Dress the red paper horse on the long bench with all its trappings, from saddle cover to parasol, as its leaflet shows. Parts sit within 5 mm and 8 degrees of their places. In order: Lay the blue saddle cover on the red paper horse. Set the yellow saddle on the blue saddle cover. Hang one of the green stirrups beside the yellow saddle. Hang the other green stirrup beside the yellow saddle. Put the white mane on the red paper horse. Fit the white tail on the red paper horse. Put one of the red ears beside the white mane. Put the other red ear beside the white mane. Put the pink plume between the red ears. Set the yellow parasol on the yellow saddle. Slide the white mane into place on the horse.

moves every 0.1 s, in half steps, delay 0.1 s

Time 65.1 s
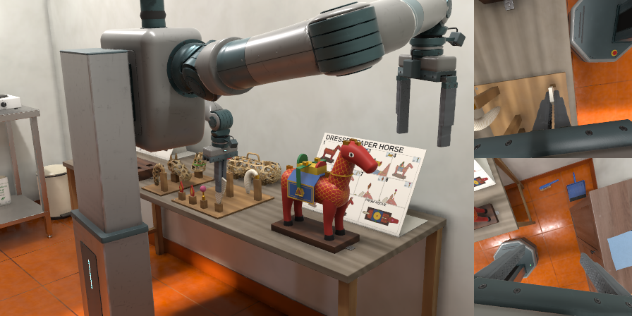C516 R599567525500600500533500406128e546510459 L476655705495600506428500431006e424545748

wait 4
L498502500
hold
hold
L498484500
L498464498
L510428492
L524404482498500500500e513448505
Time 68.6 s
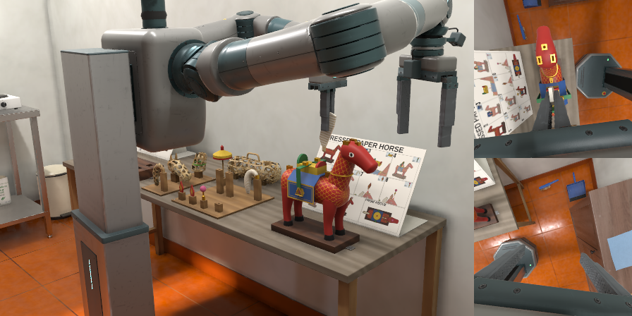C516 R600567524500600500533500406128e546511459 L566588641498600501429499430006e504509699

L504572499
L498556502
L496532501
hold
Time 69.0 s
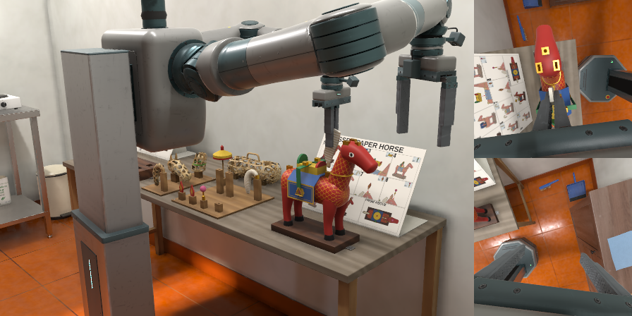C516 R599567525500600500533500406128e546510459 L568601640500600500429500430006e507518697

hold
hold
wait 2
L498498502
L498498502
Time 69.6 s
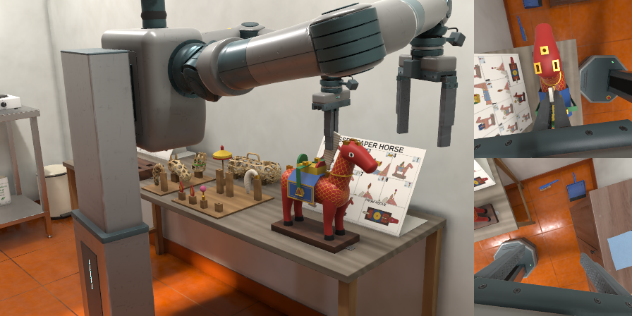C516 R599567525500600500533500406128e546510459 L568601640500600500428500430006e507518697

L497498504502502502500
L495500503
L495504503
L496508501
L498510502
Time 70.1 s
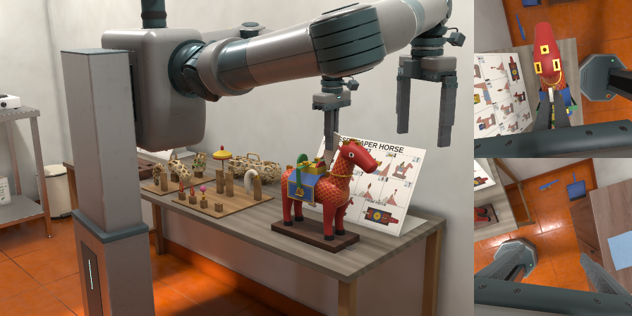C516 R599567525500600500533500406128e546510459 L568602640499600501428500431006e507519697

L498510500
L496510499
L496514499
L496516501
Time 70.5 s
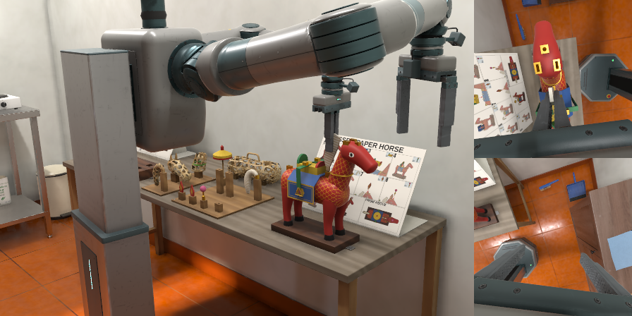C516 R599567525500600500533500406128e546510459 L568603640499600501428500431006e507520697

L496516501
L496516501
L496514501
L496514501
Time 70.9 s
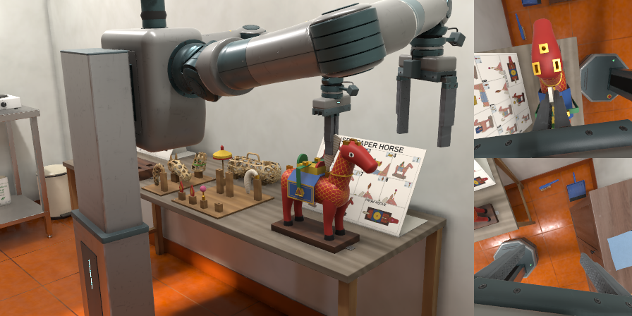C516 R599567525500600500533500406128e546511459 L568605640499600501428500431006e508521697

L496512501
hold
hold
hold
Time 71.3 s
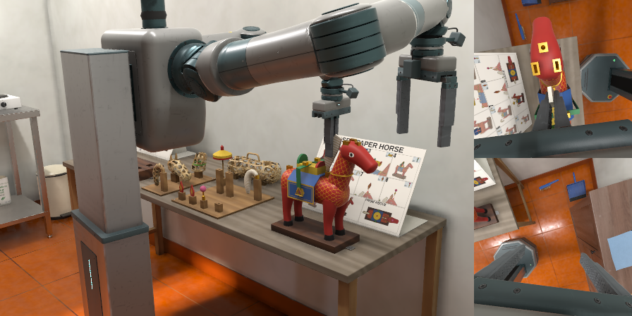C516 R599567525500600500533500406128e546511459 L568607640499600501428500431006e508522697

hold
L498498502
hold
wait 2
L496498499500500500514
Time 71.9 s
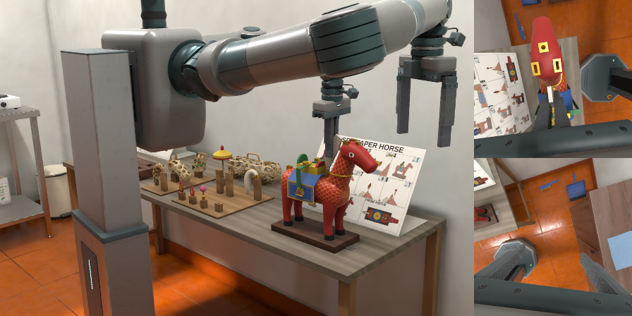C516 R599567525500600500533500406128e546511459 L568607640499600501428500431006e508522697

hold
hold
hold
L498492502
L498480502
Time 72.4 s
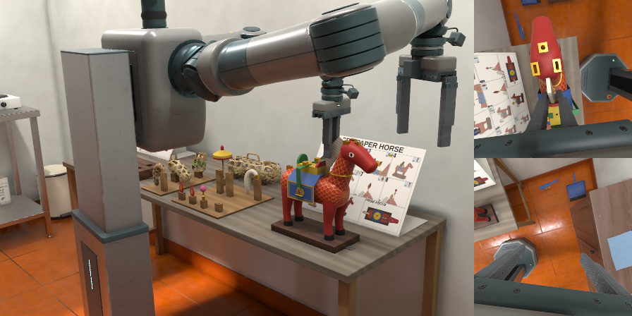C516 R599567525500600500533500406128e546510459 L568607640498600501428499431020e508522697

L495456505
L490424510
L481404525500500498503
L469406547
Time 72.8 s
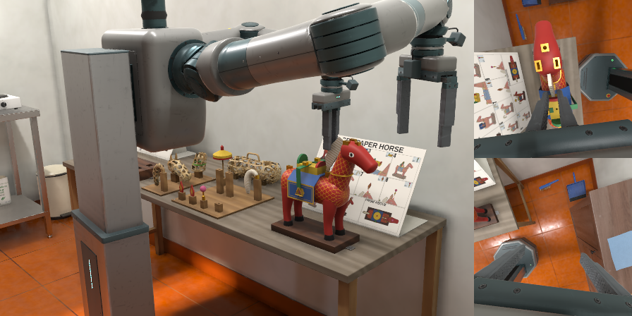C516 R599567525500600500533500406128e546510459 L567597642499600501428500431020e506516699

L454430573498498500504
L442472593
L438512604496500499506
L435540606
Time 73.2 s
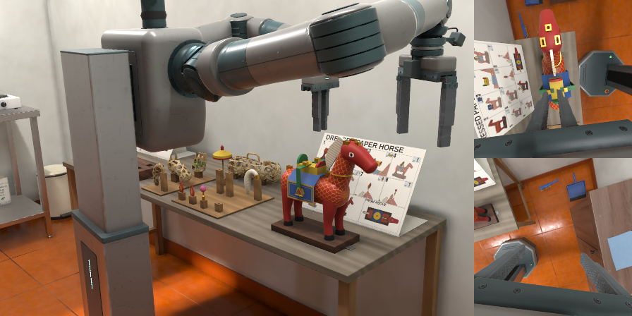C516 R599567525500600500533500406128e546510459 L560589653500600500428500430023e498511708

L436552604498500498500
L436558602e425530575
L436560602498500498503
L436560602
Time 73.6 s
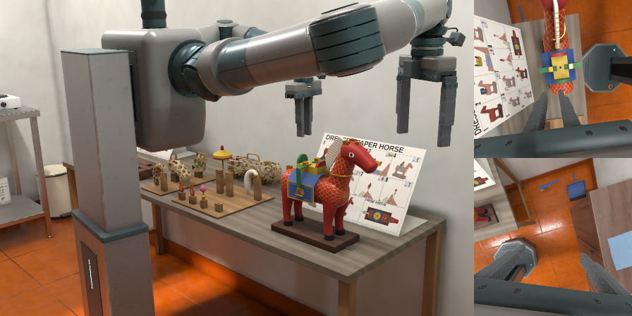C516 R599567525500600500533500406128e546511459 L548599673501600499428500430029e481517726

L436560602498500500500
L436560602498500500500
L436560602498500500504
L436560602498500498500
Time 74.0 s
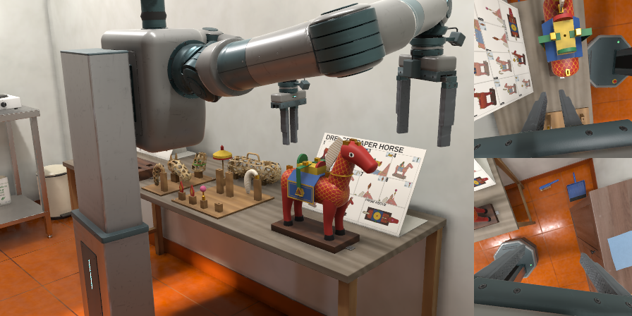C516 R599567525500600500533500406128e546511459 L537610691502600497428500431033e466524737

L436560602e410534544
L436560602498498498500e411530538
L438560602498498498503e414526533
L438560602
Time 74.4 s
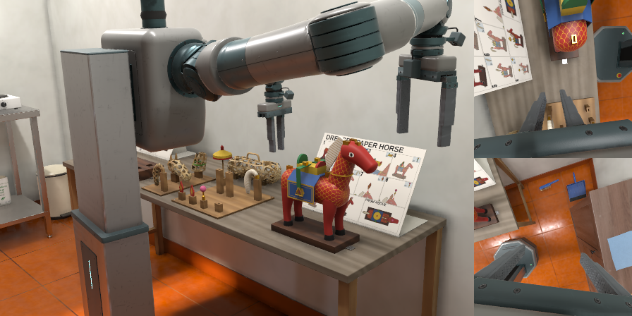C516 R599567525500600500533500406128e546510459 L527621708503600496428500430036e450529744

L438560602498500498500
L438558602
L436560602498500498504
L436558600
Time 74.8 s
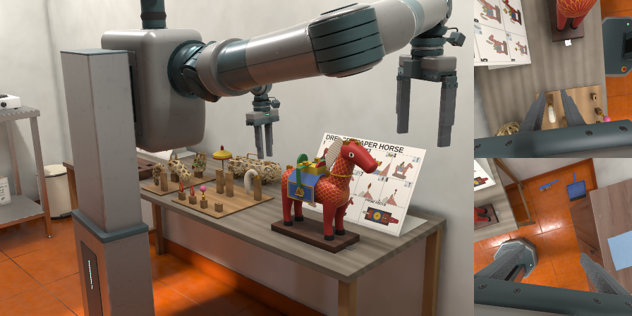C516 R599567525500600500533500406128e546511459 L518630723504600495428500430040e439534747

L442552591498500498500
L456540571
L471526547e477510502
Le492502500
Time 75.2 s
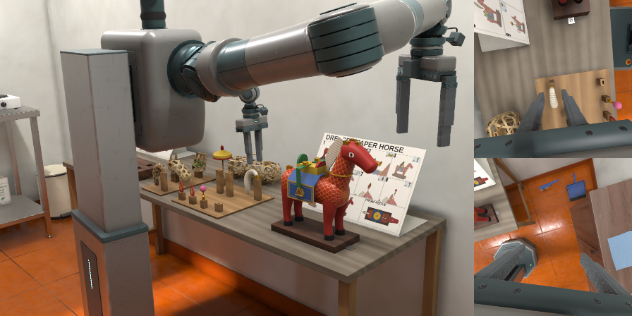C516 R599567525500600500533500406128e546511459 L508639739505600494428500430040e426539749

L492504509
hold
hold
hold
L498510500
